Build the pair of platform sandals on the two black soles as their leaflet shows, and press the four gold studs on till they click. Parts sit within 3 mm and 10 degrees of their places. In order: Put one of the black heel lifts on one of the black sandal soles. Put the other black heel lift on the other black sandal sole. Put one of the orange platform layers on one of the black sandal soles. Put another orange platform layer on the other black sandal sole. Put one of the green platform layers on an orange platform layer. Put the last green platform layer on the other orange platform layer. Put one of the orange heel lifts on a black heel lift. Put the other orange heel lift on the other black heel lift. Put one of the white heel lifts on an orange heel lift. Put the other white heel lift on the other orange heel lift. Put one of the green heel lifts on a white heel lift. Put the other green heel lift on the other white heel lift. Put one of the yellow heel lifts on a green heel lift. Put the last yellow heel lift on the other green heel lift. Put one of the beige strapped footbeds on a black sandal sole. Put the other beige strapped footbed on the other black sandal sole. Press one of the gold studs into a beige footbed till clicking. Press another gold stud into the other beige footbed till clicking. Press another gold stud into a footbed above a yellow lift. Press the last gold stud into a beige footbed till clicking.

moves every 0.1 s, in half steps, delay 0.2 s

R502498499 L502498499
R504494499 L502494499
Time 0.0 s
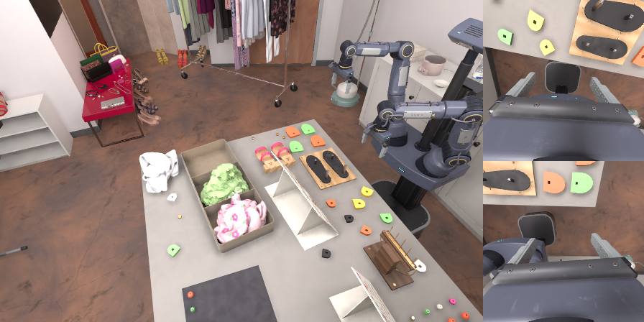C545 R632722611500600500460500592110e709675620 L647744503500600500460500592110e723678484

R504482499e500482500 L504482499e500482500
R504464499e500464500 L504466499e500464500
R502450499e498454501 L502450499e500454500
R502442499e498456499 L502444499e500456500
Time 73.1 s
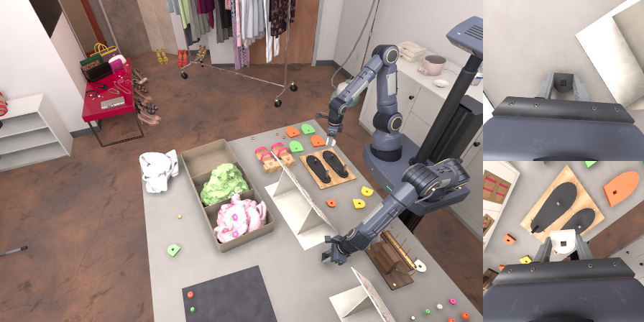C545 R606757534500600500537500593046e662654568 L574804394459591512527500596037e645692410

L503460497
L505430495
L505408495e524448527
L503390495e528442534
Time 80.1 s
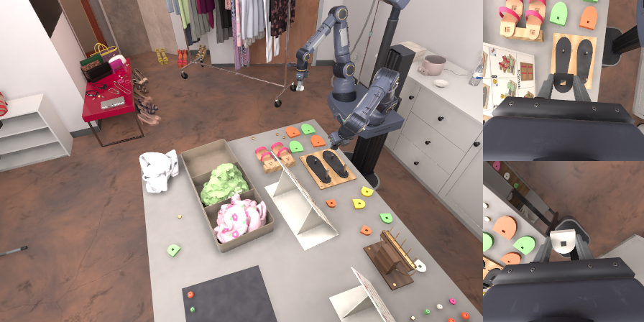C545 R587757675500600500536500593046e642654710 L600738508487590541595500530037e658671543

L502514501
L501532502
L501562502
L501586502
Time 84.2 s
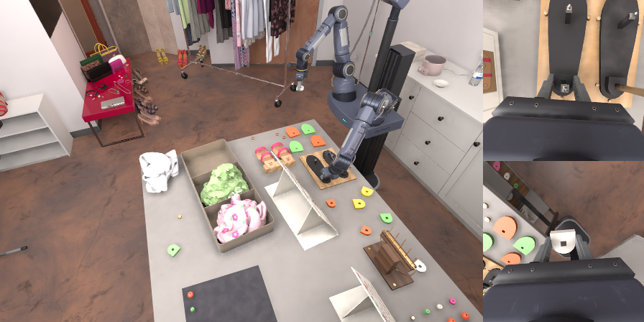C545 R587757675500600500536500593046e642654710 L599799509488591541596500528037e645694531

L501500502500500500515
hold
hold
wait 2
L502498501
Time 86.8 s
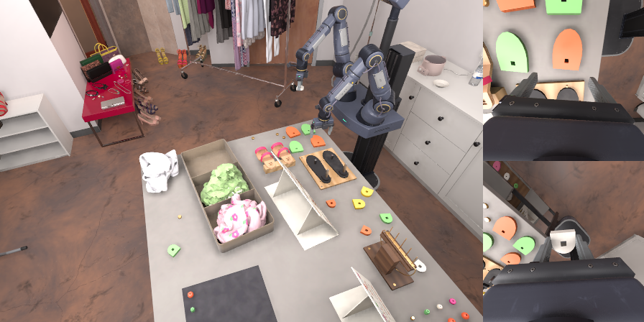C545 R587757676500600500536500593046e642654710 L605783579499600505599500515102e650660579

L503518520
L502506508
hold
L502498499500500500500
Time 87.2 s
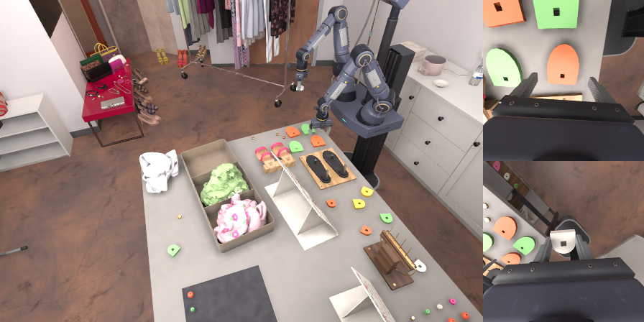C545 R587757676500600500536500593046e642654710 L605791588500600500599500514102e643663589

hold
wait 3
L501500498
hold
hold
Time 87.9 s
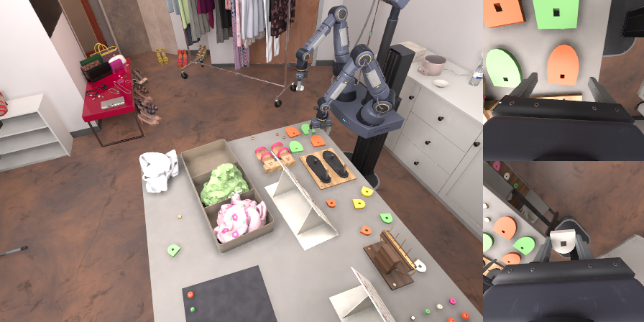C545 R587757676500600500536500593046e642654710 L605791588500600500599500514102e643664589

hold
L501516498
L503536495
L501552496500498500500
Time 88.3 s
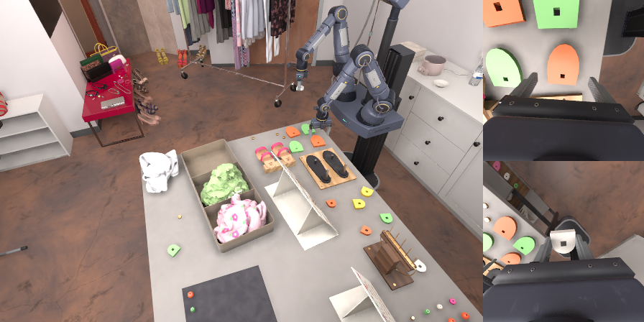C545 R587757676500600500536500593046e642654710 L605791588500600500599500514102e643664589

L501554496
L501544498
L502528499500500500473
L502512499
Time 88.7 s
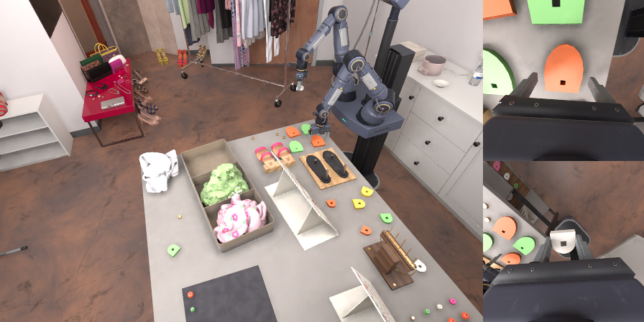C545 R587757676500600500536500593046e642654710 L605802587500600500599500515102e635670588

L502504499
hold
hold
hold
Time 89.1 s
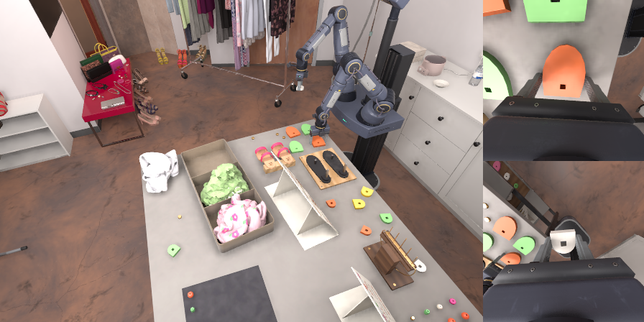C545 R587757676500600500536500593046e642654710 L605805587500600500599500515080e632673588

L502494499
L502480499e514486506
L503458497e530472504
L505428488500498500500e555454495
L508402477e579442484
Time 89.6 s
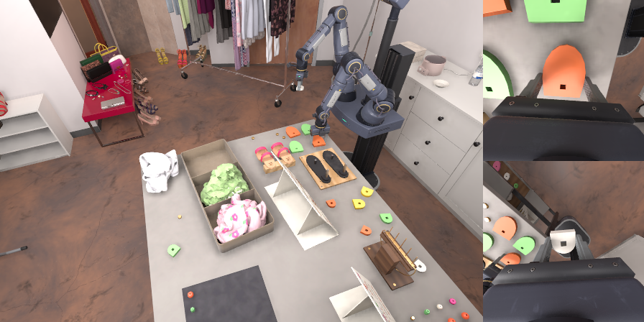C545 R587757676500600500536500593046e642654710 L605804587500600500599500515079e633671589

L514392459500496500500e592442472
L521400440500492500500e592452464
L528424413500490500500e576466454
L535456393499488498500e552484448
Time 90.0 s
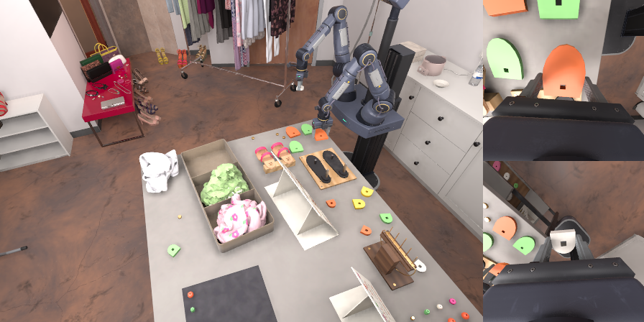C545 R587757676500600500536500593046e642654710 L607785582500600500599500516079e648660586

L536486382499486498500e529498448
L536506384500488500500e511506451
L528534415500490500500
L517554448498494501500
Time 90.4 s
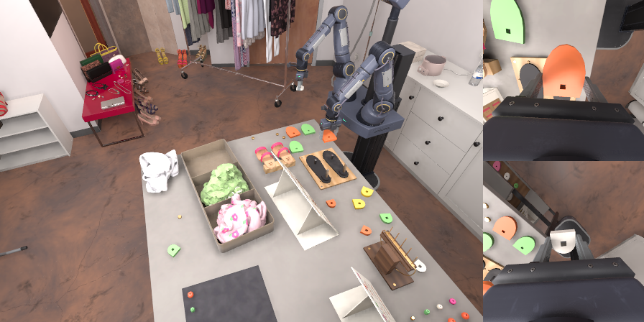C545 R587757675500600500536500593046e642654710 L613774561500600501597500525079e661656575

L506552478
L504536493
L502518501
hold
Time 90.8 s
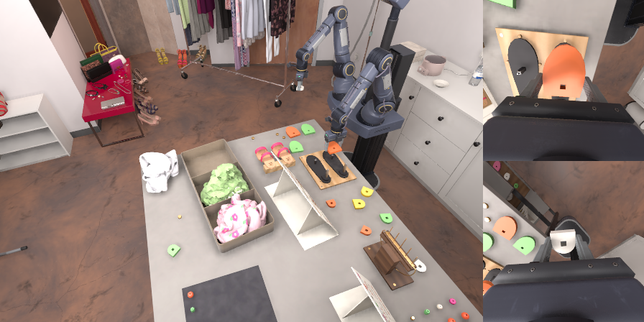C545 R587757675500600500536500593046e642654710 L616784548500600500596500529079e655660568

hold
hold
L502498499
hold
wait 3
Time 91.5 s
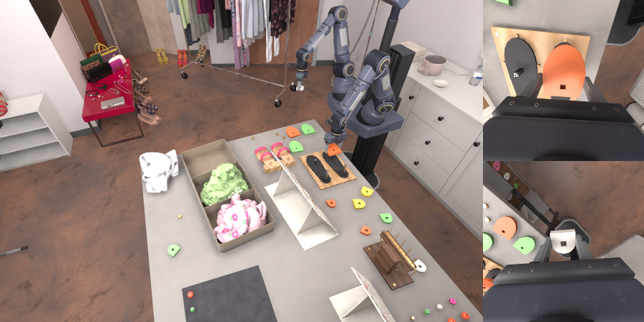C545 R587757675500600500536500593046e642654710 L616786548500600500596500529079e653661568

L502510499
L501520498500498500500
L501524496
L501520498
L502520499
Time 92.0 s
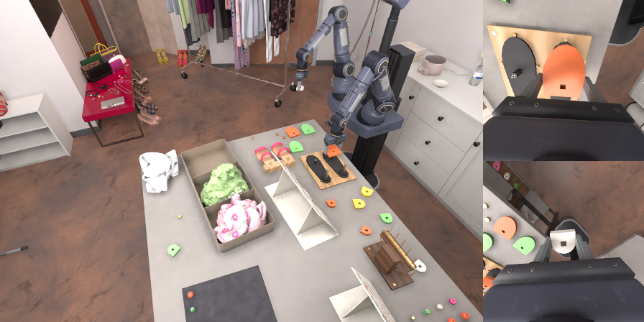C545 R587757675500600500536500593046e642654710 L616788548500600500596500530079e652662567

L502522501
L502532501
L502538499
L502532499
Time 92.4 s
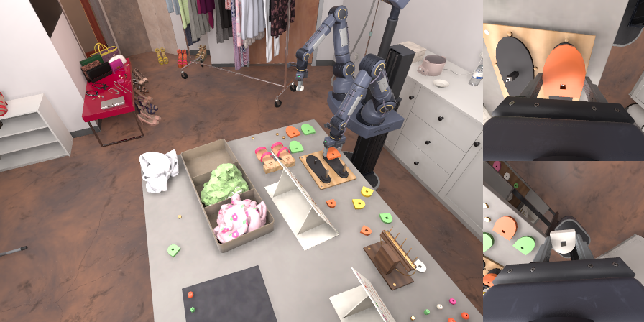C545 R587757675500600500536500593046e642654710 L616794548500600500595500530079e648665565

L502518499
L502508499
hold
hold
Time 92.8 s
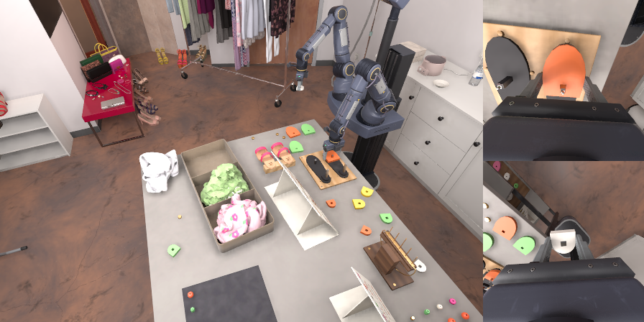C545 R587757675500600500536500593046e642654710 L616800548500600500595500530079e643669563

L502500499500500500515
hold
hold
hold
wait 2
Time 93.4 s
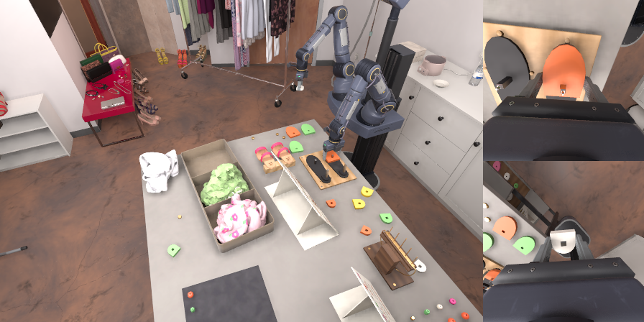C545 R587757675500600500536500593046e642654710 L616800548500600500595500530088e643669563

L502496501
L501480502
L501458502
L501426502
L499402504501500502497e571448532
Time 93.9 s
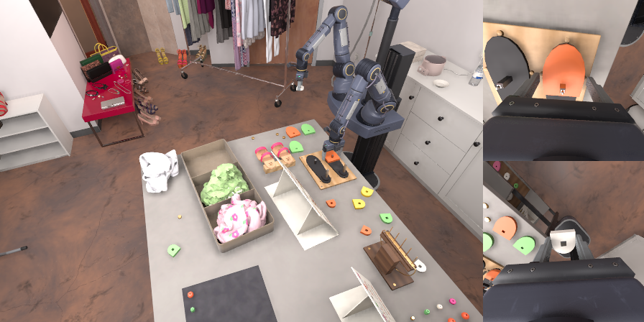C545 R587757675500600500536500593046e642654710 L616799548500600500595500530094e644668563

L486402523
L469418546500500500500
L449454572499498498500
L436484592
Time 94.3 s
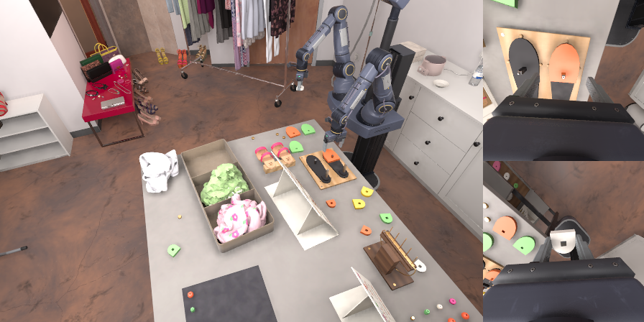C545 R587757675500600500536500593046e642654710 L615781550499600500595501530091e657659569

L431508602500498500500
L431518602500498500500e440522562
L432526600500496500500e437530565
L432530600e439534565
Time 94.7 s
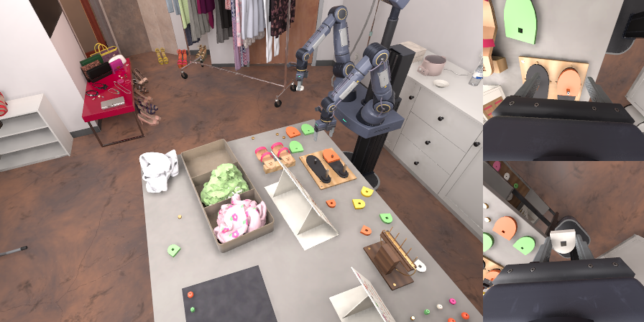C545 R587757675500600500536500593046e642654709 L603776567500600500595500531091e653658579

L433532595501498502500e444538559
L432532598501498502500e446544561
L433530595e450548560
L436530592502498501500e454550558
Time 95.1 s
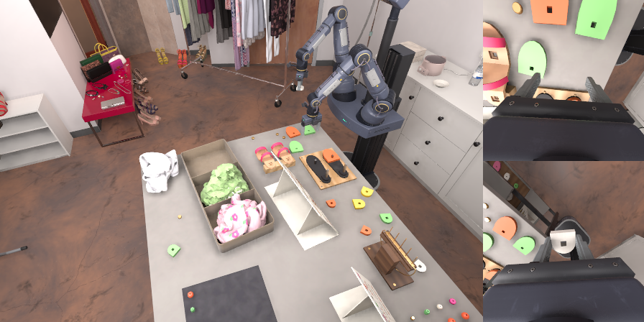C545 R587757676500600500536500593046e642654710 L588782588500600500594500533091e641665593

L444528582502498501500e461548552
L453522569500498500500e468544542
L468514548501498502500e478532527
L481508528
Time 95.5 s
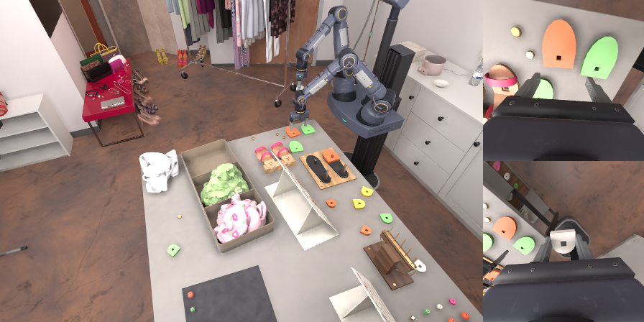C545 R587757676500600500536500593046e642654710 L575789608500600500594500535091e631676606

L493504512
hold
L502500499500500500500
L501498498
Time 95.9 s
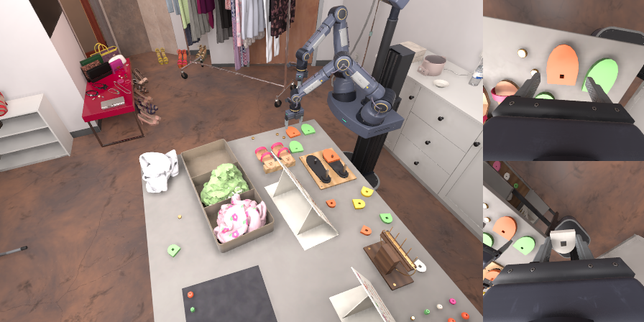C545 R587757676500600500536500593046e642654710 L569791615500600500593500536091e628680610

hold
hold
hold
L503510497
L503524495
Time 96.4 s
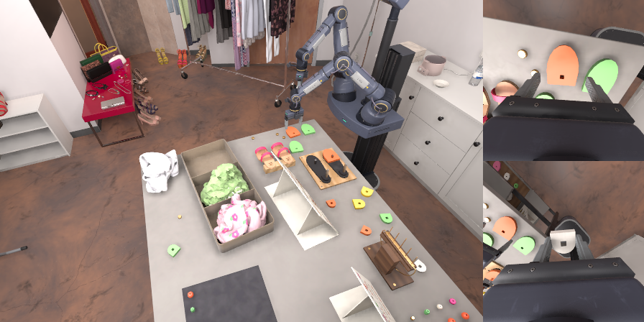C545 R587757676500600500536500593046e642654710 L569791615500600500593500536091e628680610

L504534493
L502536493
L503536495
L503536497
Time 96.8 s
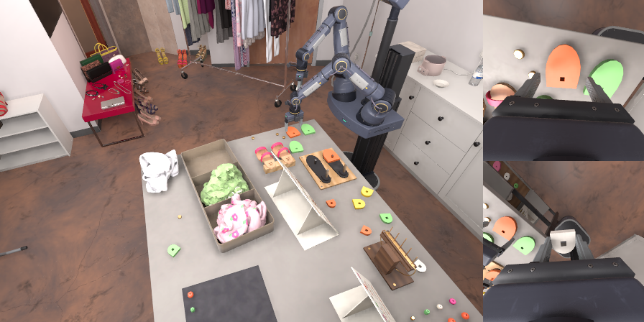C545 R587757676500600500536500593046e642654710 L569796614500600500593500536091e626683610

L503530497
L502522499500500500484
L502510499
L502504499
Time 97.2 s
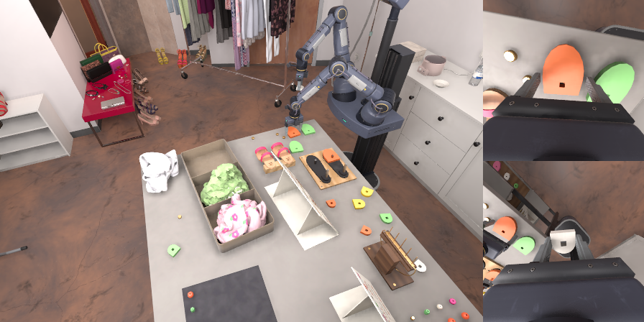C545 R587757676500600500536500593046e642654710 L569804614500600500593500536091e623687610

hold
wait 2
L501496498
L503480497
L504460491
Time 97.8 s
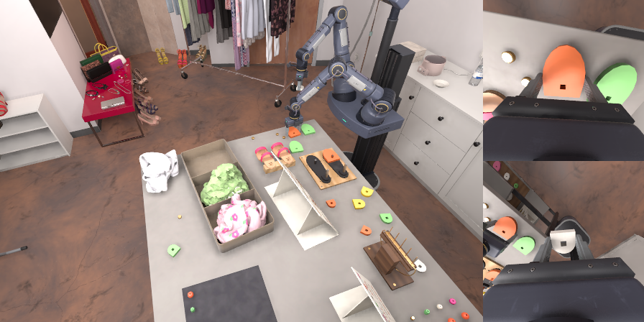C545 R587757676500600500536500593046e642654710 L569805614500600500593500536079e622688610

L513442463
L523432431e530448458
L528432407500502500500e534444445
L533436393500504500500e536448436
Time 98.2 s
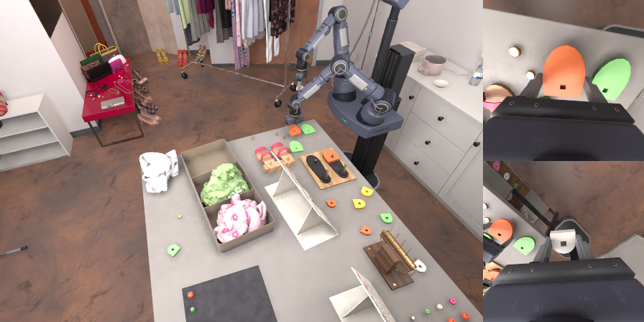C545 R587757676500600500536500593046e642654710 L570798611500600500593500536079e625683608

L534442391e536456434
L534442389500502500500e540460435
L533446387499504498500e538468435
L535454387e535476438
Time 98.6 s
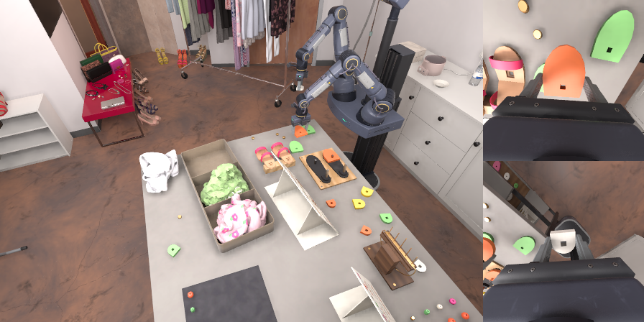C545 R587757676500600500536500593046e642654710 L575786593500600500594500534079e633672595

L536468384500502500500e530482438
L537482380500502500500e524490437
L536494376500504500500e516500437
L534506385500504500500
